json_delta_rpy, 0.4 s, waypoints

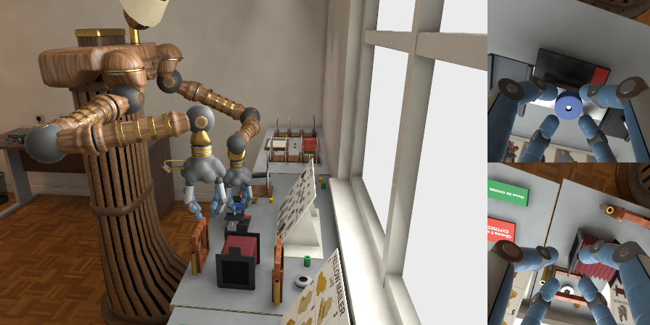R 457 -581 320, 0 0 -100, 46 89 0, 44, tips 0 -32 179, 32 0 179, 0 32 179, -32 0 179. L 473 -100 103, 0 0 -100, -88 48 0, 46, tips 0 33 178, 33 0 179, 0 -33 179, -32 1 179. Base. Camera 728 -1551 835, -14 93 -34, 99 14 -2

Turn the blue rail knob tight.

{"right": {"position": {"x": 0.0, "y": -0.1, "z": 0.2}, "thumb": {"thumb_x": 0.0, "thumb_y": -0.1, "thumb_z": 0.0}, "index": {"index_x": 0.7, "index_y": 0.0, "index_z": -0.1}, "middle": {"middle_x": 0.0, "middle_y": -0.1, "middle_z": -0.1}, "ring": {"ring_x": -0.7, "ring_y": 0.0, "ring_z": -0.1}}, "left": {"position": {"x": 0.3, "y": -0.5, "z": -0.8}, "rotation": {"roll": -0.2, "pitch": -0.2, "yaw": 36.9}, "grip": 0.12, "thumb": {"thumb_x": 0.0, "thumb_y": -11.2, "thumb_z": 0.3}, "index": {"index_x": -12.4, "index_y": 0.0, "index_z": 0.0}, "middle": {"middle_x": 0.0, "middle_y": 13.4, "middle_z": 0.1}, "ring": {"ring_x": 12.3, "ring_y": -0.1, "ring_z": 0.1}}, "base": {"forward": -0.1, "left": 0.0, "turn_left": 0.0}}
